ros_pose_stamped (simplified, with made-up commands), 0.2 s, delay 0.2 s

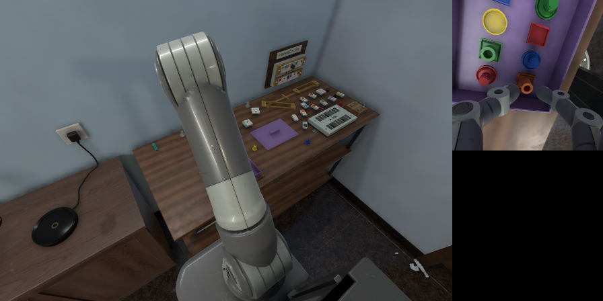R 423 -134 53, -18 -4 -98, -96 -21 19, 24, tips 0 -24 176, 30 121 160, 0 23 178, -30 121 161. Base. Camera 4 114 843, 54 -36 -76, -55 -83 0
pose: {position: {x: 0.4228, y: -0.1338, z: 0.0532}, orientation: {x: 0.774, y: -0.625, z: -0.058, w: 0.076}}
gripper: {position: 0.0237}
thumb: {thumb_x: 0.0000, thumb_y: -0.0244, thumb_z: 0.1757}
index: {index_x: 0.0303, index_y: 0.1214, index_z: 0.1600}
middle: {middle_x: 0.0000, middle_y: 0.0226, middle_z: 0.1781}
ring: {ring_x: -0.0303, ring_y: 0.1205, ring_z: 0.1608}
base: {forward: 0.0000, left: 0.0000, turn_left: 0.000}

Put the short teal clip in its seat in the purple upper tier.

pose: {position: {x: 0.4364, y: -0.1282, z: 0.0725}, orientation: {x: 0.894, y: -0.440, z: -0.041, w: 0.077}}
gripper: {position: 0.0162}
thumb: {thumb_x: 0.0000, thumb_y: -0.0230, thumb_z: 0.1752}
index: {index_x: 0.0303, index_y: 0.1241, index_z: 0.1572}
middle: {middle_x: 0.0000, middle_y: 0.0191, middle_z: 0.1771}
ring: {ring_x: -0.0303, ring_y: 0.1246, ring_z: 0.1572}
